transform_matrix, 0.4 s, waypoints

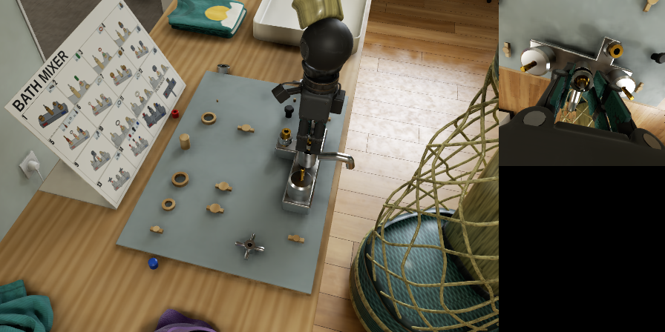R 542 -95 126, 0 0 -100, -53 -85 0, 33. Camera 845 462 797, -18 -60 -78, -96 29 0
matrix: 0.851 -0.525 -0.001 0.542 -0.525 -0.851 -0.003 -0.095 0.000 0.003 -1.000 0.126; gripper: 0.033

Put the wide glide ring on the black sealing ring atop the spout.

matrix: 0.851 -0.525 0.003 0.542 -0.525 -0.851 -0.009 -0.095 0.007 0.006 -1.000 0.122; gripper: 0.000
